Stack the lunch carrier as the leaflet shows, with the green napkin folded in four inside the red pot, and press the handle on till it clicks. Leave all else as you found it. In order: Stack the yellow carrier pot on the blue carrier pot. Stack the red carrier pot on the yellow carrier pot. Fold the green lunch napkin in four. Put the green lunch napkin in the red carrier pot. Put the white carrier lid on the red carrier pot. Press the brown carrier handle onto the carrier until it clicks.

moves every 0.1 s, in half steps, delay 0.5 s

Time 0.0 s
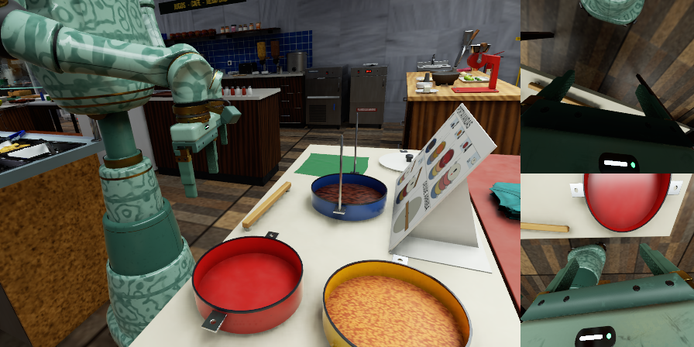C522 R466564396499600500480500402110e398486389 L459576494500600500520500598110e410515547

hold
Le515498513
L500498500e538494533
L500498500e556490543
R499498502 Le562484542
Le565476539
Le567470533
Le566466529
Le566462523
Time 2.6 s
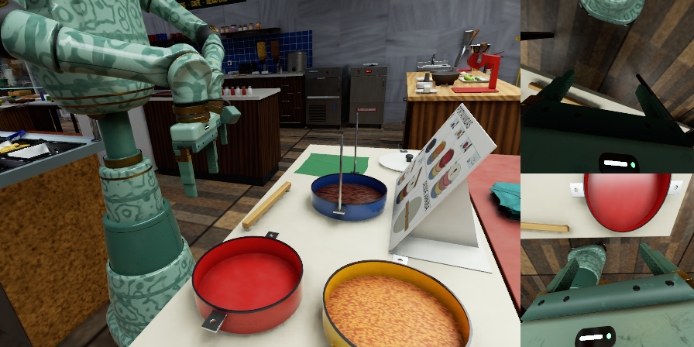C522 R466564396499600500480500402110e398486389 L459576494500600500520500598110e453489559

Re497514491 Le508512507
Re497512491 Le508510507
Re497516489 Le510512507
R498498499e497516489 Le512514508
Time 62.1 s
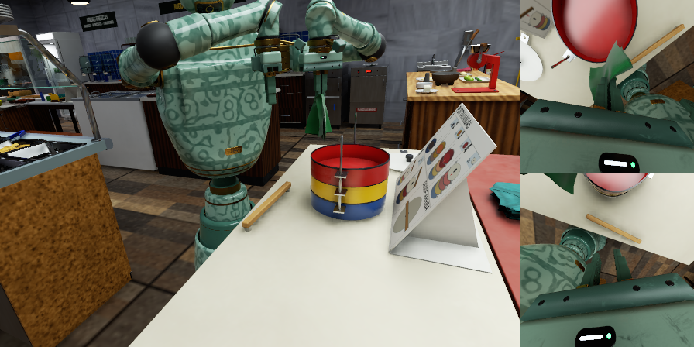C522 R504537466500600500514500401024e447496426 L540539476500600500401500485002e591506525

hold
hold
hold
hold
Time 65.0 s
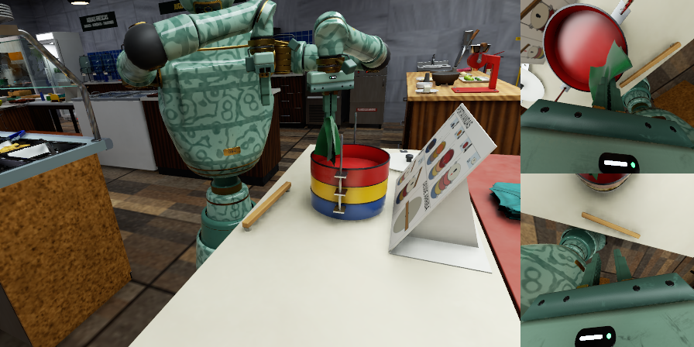C522 R501537464500600500508500400024e440496427 L543553456500600501400501491002e589513509

hold
hold
hold
hold
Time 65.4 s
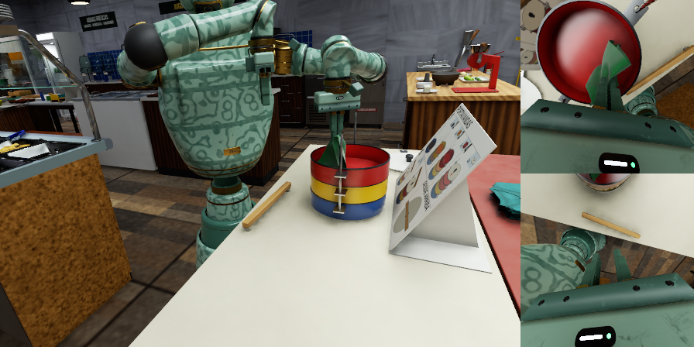C522 R501537464500600500508500400024e440496427 L549564457500600501400500491002e590523514

hold
L506506500
L516516501
L529530503
L540540506
L546548506
L549550505e500534534
L549548505
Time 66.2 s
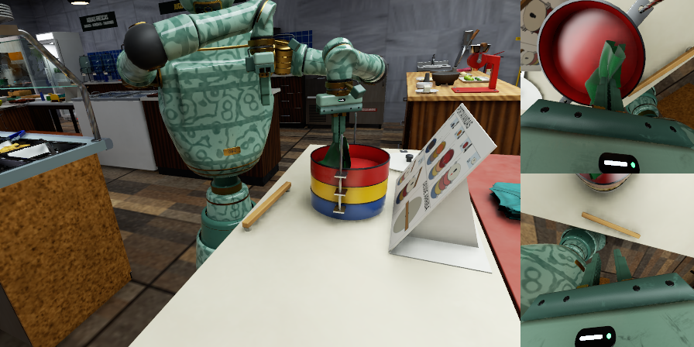C522 R501537464500600500508500400024e440496427 L550566457500600501400501491002e590524515

L544544505
L534530504
L524516503
L512506502
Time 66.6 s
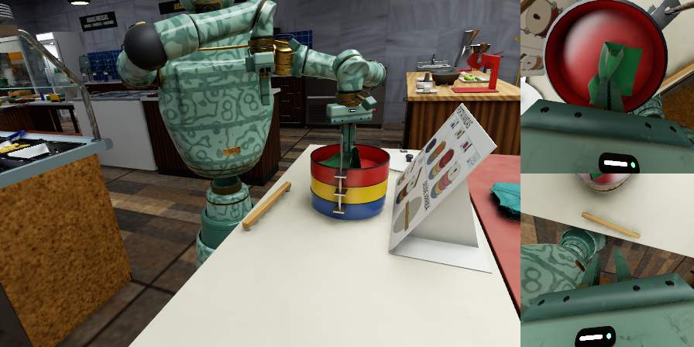C522 R501537464500600500508500400024e440496427 L558574458500600501400500491002e591529521

hold
hold
L499500502
R500500500500498500506 L499500502500502500522
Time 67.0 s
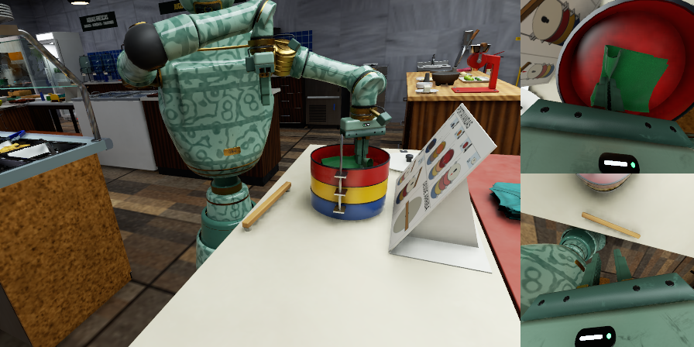C522 R501537464500600500508500400024e440496427 L567583459500600501400500491002e591534527

R500500500498486499500
R500498500494470498500 L502500501
R500498500493448496500 L520496502
R500500500490430493500e505540497 L536490505
R503500499490422491500 L528482505
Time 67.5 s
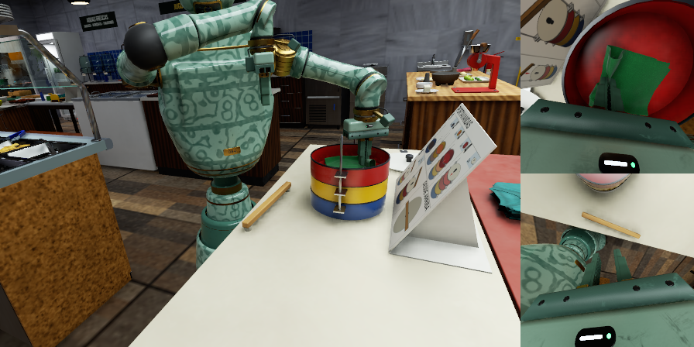C522 R501537464500600500508500400024e440496427 L569584459500600501400500491002e591534527

R504500499490420491500e495540494 L512470502500498500500
R504500501491420489500e493528496 L503448503
R503498503493424487500 L508426513500494500500
R501498503497442491500 L532424539500482500500
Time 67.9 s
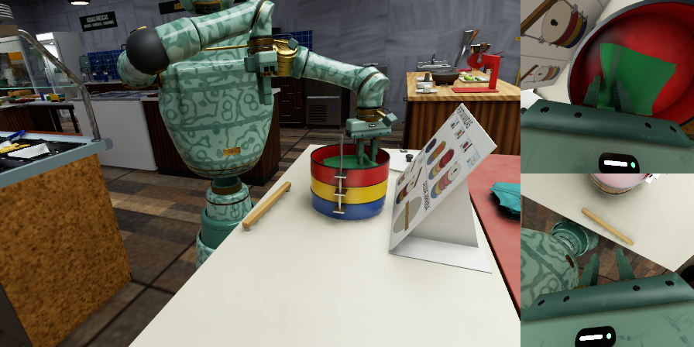C522 R501537464503600496536495407030e441498427 L572584459500600501400500492024e591534528

R499500502499464496500e494520498 L555436565500468500500
R501500503499480497500 L568456584500460500500
R501498503499490497500e493496496 L575474590500456500500
L578494593500454500500
